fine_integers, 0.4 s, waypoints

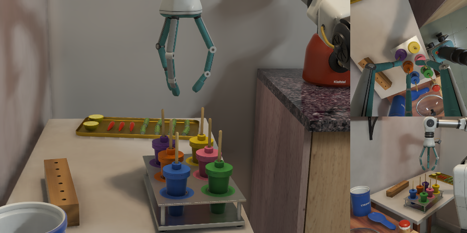R 400 -321 1029, -2 2 -100, -47 88 2, 45, tips 0 -29 200, 25 15 200, -25 14 200. Camera 657 807 1301, -20 -94 -28, -98 21 1
40010,-32112,102899,7556,-30347,-325,4511,0,-2881,19970,2516,1450,19976,-2518,1440,19974

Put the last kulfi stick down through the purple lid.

39175,-31410,103595,7550,-30301,-381,4510,0,-2830,19964,2462,1400,19971,-2538,1438,19967
